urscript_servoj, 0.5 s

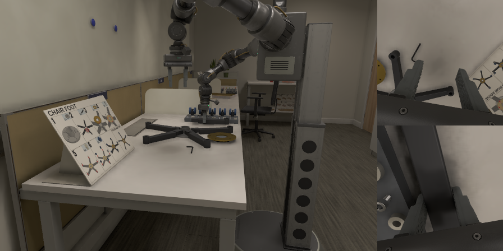R joints 70 53 -107 90 -58 -12 121, 459 -422 25, 0 0 -100, -8 100 0, 37. L joints 122 40 -118 123 -71 16 107, 451 279 332, 0 0 -100, 89 46 0, 50. Torso joints 795. Base. Camera 142 1365 429, 23 -94 -24, -97 -24 0
servoj([1.2297, 0.9220, -1.8590, 1.5728, -1.0064, -0.2075, 2.1172]) # right
rq_move(169) # right
servoj([2.1232, 0.6981, -2.0682, 2.1463, -1.2425, 0.2801, 1.8627]) # left
rq_move(139) # left
set_torso([0.795])
set_base([0.000, 0.000, 0.0000])

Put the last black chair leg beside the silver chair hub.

servoj([1.3709, 0.7529, -1.9261, 1.5127, -1.0151, -0.0600, 1.6353]) # right
rq_move(254) # right
servoj([2.1253, 0.6992, -2.0676, 2.1477, -1.2433, 0.2815, 1.8630]) # left
